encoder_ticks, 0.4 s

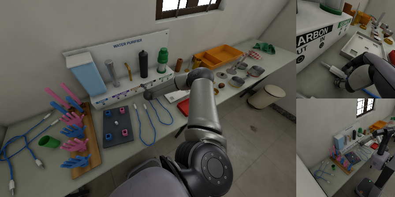R joints 105 47 36 100 49 69 -8, 530 -321 12, 45 -1 -89, -2 -100 0, 13, tips 13 21 104, 13 58 105, 5 37 62, -9 34 55. Torso joints 810. Base. Head -29 53. Camera 114 -37 624, 53 -29 -80, -48 -87 0
3248,2585,2452,3182,2603,2832,1958,13,13,21,104,13,58,105,5,37,62,-9,34,55,810,0,0,2048,1718,2650

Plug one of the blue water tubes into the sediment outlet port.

3244,2583,2451,3178,2603,2830,1958,0,12,28,105,13,51,105,5,37,62,-9,34,55,809,0,0,2048,1717,2650
